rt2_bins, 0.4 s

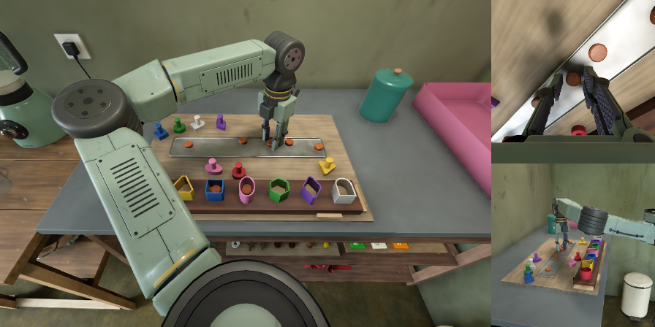R 702 -77 856, 0 0 -100, -71 -70 0, 34. Base. Head 0 50. Camera 233 0 1297, 65 0 -76, 0 -100 0

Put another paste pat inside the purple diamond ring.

0 128 128 128 128 128 128 203 128 128 128 128 128
